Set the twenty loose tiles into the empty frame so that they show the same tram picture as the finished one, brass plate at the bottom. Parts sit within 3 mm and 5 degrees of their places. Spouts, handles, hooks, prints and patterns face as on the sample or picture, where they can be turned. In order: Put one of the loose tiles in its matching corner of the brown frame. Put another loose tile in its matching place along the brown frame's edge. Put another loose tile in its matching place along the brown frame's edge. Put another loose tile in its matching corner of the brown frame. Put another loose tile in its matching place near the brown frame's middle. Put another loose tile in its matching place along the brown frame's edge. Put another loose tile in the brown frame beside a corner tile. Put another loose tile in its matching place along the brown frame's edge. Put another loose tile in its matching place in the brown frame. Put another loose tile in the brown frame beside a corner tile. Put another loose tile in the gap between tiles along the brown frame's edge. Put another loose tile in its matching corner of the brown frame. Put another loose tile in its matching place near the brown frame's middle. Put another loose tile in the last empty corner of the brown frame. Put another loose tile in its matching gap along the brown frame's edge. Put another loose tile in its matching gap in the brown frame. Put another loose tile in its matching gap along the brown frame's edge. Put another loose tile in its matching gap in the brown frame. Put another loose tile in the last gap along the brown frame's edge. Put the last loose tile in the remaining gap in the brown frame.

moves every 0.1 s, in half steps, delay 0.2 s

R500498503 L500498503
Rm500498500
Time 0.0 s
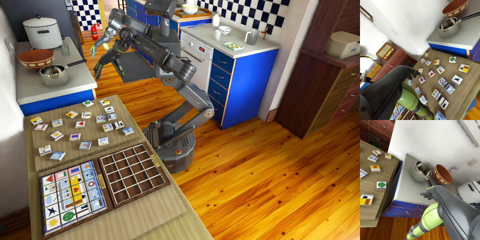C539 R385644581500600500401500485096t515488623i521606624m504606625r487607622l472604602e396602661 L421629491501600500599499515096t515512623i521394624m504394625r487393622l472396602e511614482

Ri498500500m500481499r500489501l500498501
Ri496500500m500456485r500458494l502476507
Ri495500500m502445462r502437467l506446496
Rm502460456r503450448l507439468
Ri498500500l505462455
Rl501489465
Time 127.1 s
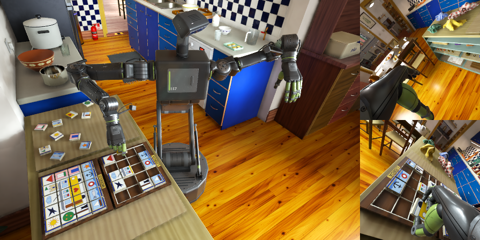C539 R447692423499600500543500410027t517518607i516576608m507545563r490542556l478542550e379630494 L623629461500600501490499600096t515512623i521394624m504394625r487393622l472396602e638615550

R540514482498490499500
R520512490
R507506498
hold
R500498500
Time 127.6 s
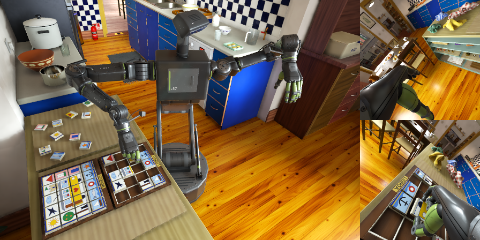C539 R457696418499600500550500413027t517518607i516576608m507545563r490542556l478542550e384626482 L624629461500600501490499600096t515512623i521394624m504394625r487393622l472396602e638614550

hold
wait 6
R497500500
R494500501
hold
hold
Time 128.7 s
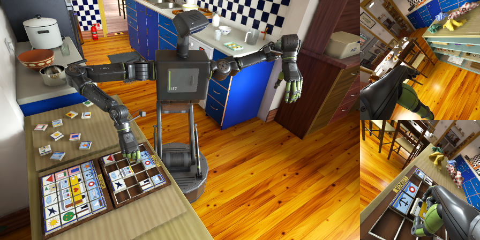C539 R457696418500600500550500413027t517518607i516576608m507545563r490542556l478542550e384627482 L624629461500600501490499600096t515512623i521394624m504394625r487393622l472396602e638614550

hold
R499504502500496500500
R498512503
R498514503
R499514502e501516498
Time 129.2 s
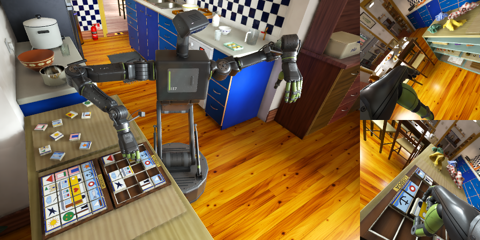C539 R456697419500600500552500414027t517518607i516576608m507545563r490542556l478542550e383627482 L624629461500600501490499600096t515512623i521394624m504394625r487393622l472396602e638614550

R500512500
R498512499t500509497i501491498r500501500
Rt500503499i500497499r500501500
Rt499499500i500501500r500499500
R500498500500498500500t500496502i500503501r500499500
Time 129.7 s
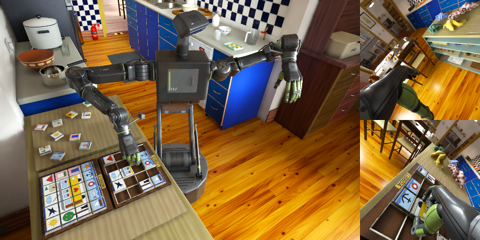C539 R456700419500600500551500414027t517518607i516576608m507545563r490543556l478542550e383629482 L624629461500600501490499600096t515512623i521394624m504394625r487393622l472396602e638615550

Rt499496503i499503502
hold
Rt500499501m500499503r500499502l500499502
Rt500500499m500499507r500499503l501498505
Rm500498507r500499507l500499504
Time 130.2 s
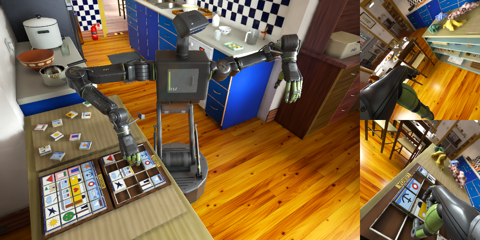C539 R456700419500600500552500415033t516514610i515580610m507544563r490542556l478542551e383629482 L624629461500600501490499600096t515512623i521394624m504394625r487393622l472396602e638615550

Rm500500506r500499506l501498504
Rm500500505l501499504
R499498502r500500502l501499504
R499490502r500500502l500500502
R496478502r500500502l500500502
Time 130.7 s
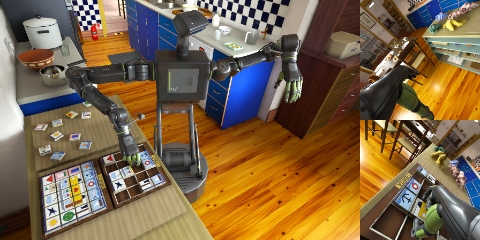C539 R456700419500600500552500415032t516514609i515580610m507543573r490540564l479539558e383629482 L624629461500600501490499600096t515512623i521394624m504394625r487393622l472396602e638615550

R480468507500502500500l500500501
R455464517500506500500
R427468528501508498500
R407476536501510498500
R398486541500510500500
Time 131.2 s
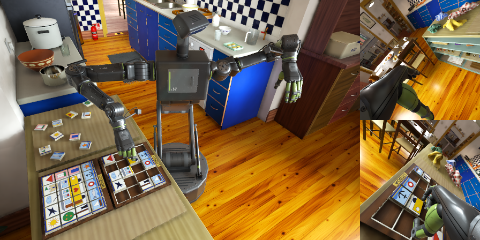C539 R447693422500600500549500413032t516514609i515580610m507543574r490540566l479539560e379631494 L624629461500600501490499600096t515512623i521394624m504394625r487393622l472396602e638615550

R395494542500510500500
R396498540500512500500
R397500538502512501500e504542600
R397500538502510501500e511540590
R397500538502510501500e515534581
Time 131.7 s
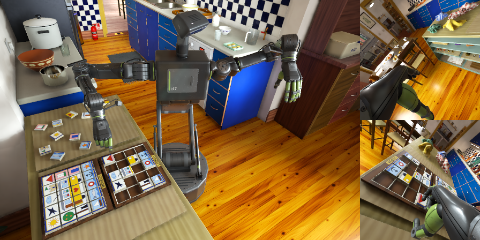C539 R420691434500600499539499408032t516514609i515580610m507543574r490540566l479539560e376642524 L623628461500600501490499600096t515512623i521394624m504394625r487393622l472396602e638615550

R397502538502512501500e518528570
R395500537500512500500e519524559
R395498537500512500500e518518550
R397500538502510501500e516516539
R397500538502510501500e513510529
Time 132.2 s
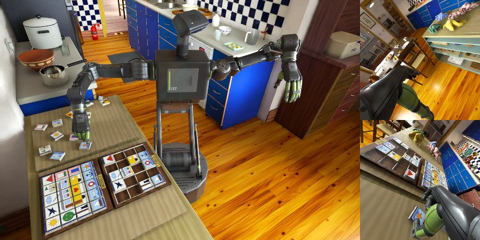C539 R392690445500600499529499404032t516514609i515580610m507543574r490540566l479539560e381650542 L623628461500600501490499600096t515512623i521394624m504394625r487393622l472396602e638615550

R397500536500512500500e511508523
R395500537500512500500e508508516
R397500538502512501500e506506509
R397498538502512501500e502502501
R398500537502512501500e498498496
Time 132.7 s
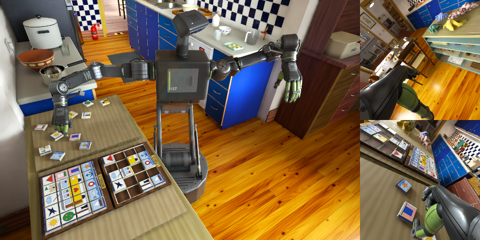C539 R364691456500600500519500402032t516514609i515580610m507543574r490540566l479539560e384652548 L623628461500600501490499600096t515512623i521394624m504394625r487393622l472396602e638615550

R398502537502510501500e494496488
R397504538500510500500e491496481
R397508538499512502500e489496474
R401516536500512503500e488494469
R417522528500510503500
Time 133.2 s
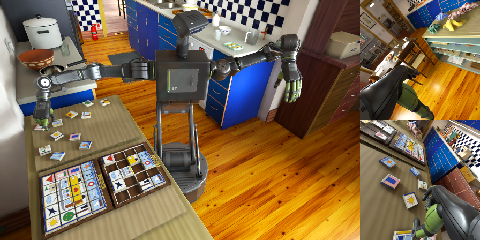C539 R336692466501600499509499400032t516514609i515580610m507543574r490540566l479539560e382652544 L623628461500600501490499600096t515512623i521394624m504394625r487393622l472396602e638615550

R438528524502508501500
R463524513
R484520505
R494510501
hold
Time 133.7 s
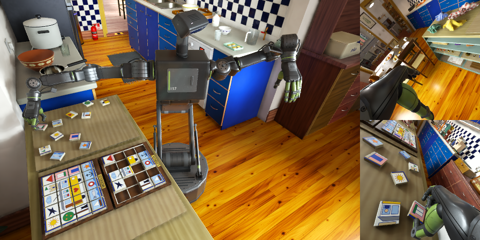C539 R321698472500600500504500400032t516514609i515580610m507543574r490540566l479539560e380651536 L623628461500600501490499600096t515512623i521394624m504394625r487393622l472396602e638615550

hold
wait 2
R502498497
R505498496
hold
hold
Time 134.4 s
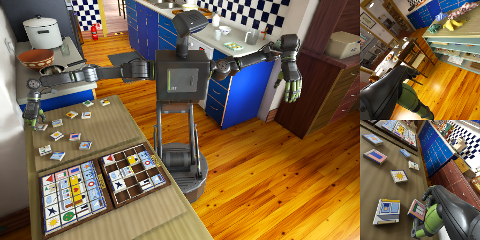C539 R321699472500600500504500400032t516514609i515580610m507543574r490540566l479539560e380651536 L623628461500600501490499600096t515512623i521394624m504394625r487393622l472396602e638615550

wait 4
R501504498500502500500
R500512497
R500516500500502500500
R501512498
R501506498
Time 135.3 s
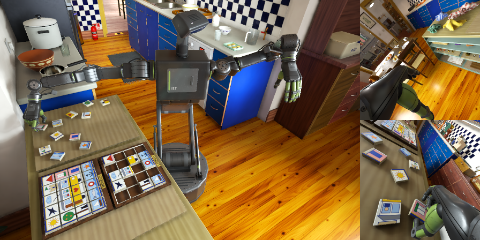C539 R321701472500600500502500400032t516514609i515580610m507543574r490540566l479539560e380652536 L623628461500600501490499600096t515512623i521394624m504394625r487393622l472396602e638615550

R501502498
hold
Rt500504498i501495498
Rt500505498
hold
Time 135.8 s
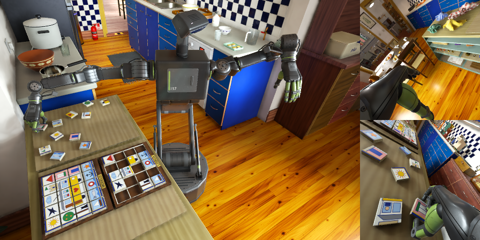C539 R321702472500600500502500400031t516515608i516579609m507543574r490540566l479539560e380652536 L623628461500600501490499600096t515512623i521394624m504394625r487393622l472396602e638615550

Rt500501500i500501500
Rt500505500i500496499m500500498r500500498l500501498
Rt500509499i501491498m500500497r500500497l501500497
Rt501510498i502489497m500500497l501500497
Rt501512496i502487495m500500497r500500497l501500497
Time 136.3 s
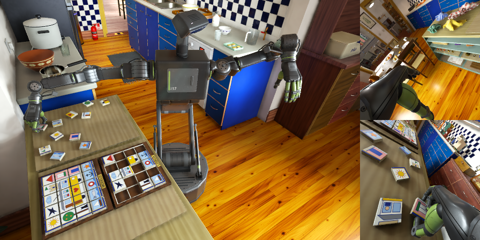C539 R321702472500600500502500400027t516518608i516576608m507543572r490540564l479539558e380652536 L623628461500600501490499600096t515512623i521394624m504394625r487393622l472396602e638615550

Rt502513496m500500497r500500497
Ri502488496m500500497r500500497l500500498
Rm500500497r500500497l500500498
R501496498m500500497l500501498
R501488498
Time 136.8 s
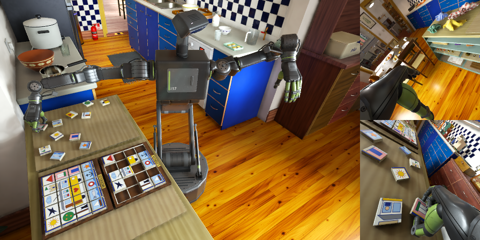C539 R321702472500600500502500400026t517518607i516575608m507543567r490540560l479539554e380652536 L623628461500600501490499600096t515512623i521394624m504394625r487393622l472396602e638615550

R504478498m500500497r500501498l500501498
R519464491500498500500
R536454485500496500500
R562456474500492500500t500512496m500501499r499501499l500501499
R585464466500490500500
